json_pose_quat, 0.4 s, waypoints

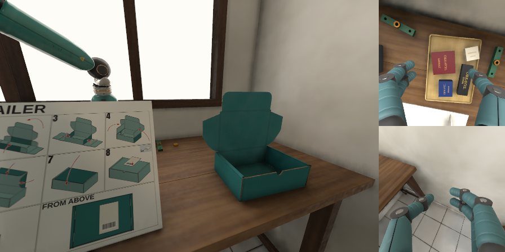R 589 -286 177, 78 0 -63, 1 -100 1, 30, tips 0 -24 145, 12 23 147, -12 23 147. L 298 694 144, 7 24 -97, 96 -28 0, 105, tips 0 62 146, 12 -60 147, -12 -60 146. Base. Head 46 14. Camera 173 67 282, 68 69 -24, 72 -70 0
{"right": {"position": [0.589, -0.286, 0.177], "rotation": [0.003, 0.902, 0.008, 0.431], "gripper": 0.030, "thumb": [0.000, -0.024, 0.145], "index": [0.012, 0.023, 0.147], "middle": [-0.012, 0.023, 0.147]}, "left": {"position": [0.298, 0.694, 0.144], "rotation": [0.076, -0.794, -0.594, -0.102], "gripper": 0.105, "thumb": [0.000, 0.062, 0.146], "index": [0.012, -0.060, 0.147], "middle": [-0.012, -0.060, 0.146]}, "base": [0.000, 0.000, 0.000], "head": [0.798, 0.245]}

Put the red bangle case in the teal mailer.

{"right": {"rotation": [0.003, 0.902, 0.008, 0.432]}, "left": {"position": [0.290, 0.708, 0.128], "rotation": [0.076, -0.792, -0.597, -0.102]}, "head": [0.795, 0.245]}
